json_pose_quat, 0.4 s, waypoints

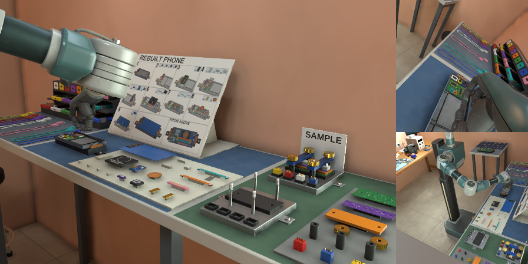R 528 119 52, -2 5 -100, 4 100 5, 12, tips 18 28 107, 18 65 108, 6 45 62, -10 42 56, -22 42 51. Base. Camera -48 -876 332, 72 65 -25, 68 -74 1
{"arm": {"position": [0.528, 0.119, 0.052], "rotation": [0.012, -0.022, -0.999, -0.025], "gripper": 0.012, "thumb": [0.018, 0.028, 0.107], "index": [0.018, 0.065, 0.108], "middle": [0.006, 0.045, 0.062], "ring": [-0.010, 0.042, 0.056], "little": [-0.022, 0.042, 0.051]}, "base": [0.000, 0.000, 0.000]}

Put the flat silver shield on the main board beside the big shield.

{"arm": {"position": [0.528, 0.171, 0.033], "rotation": [0.009, -0.038, -0.999, -0.030], "gripper": 0.000, "thumb": [0.017, 0.033, 0.104], "index": [0.019, 0.057, 0.105], "ring": [-0.010, 0.042, 0.057], "little": [-0.021, 0.041, 0.051]}}
